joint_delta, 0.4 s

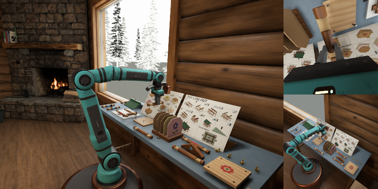R joints 9 -19 114 6 77 -3, 486 -46 195, 16 8 -98, 13 99 10, 23. Base. Camera -448 -938 540, 63 74 -21, 76 -64 3

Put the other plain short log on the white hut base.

R300507522478453689477
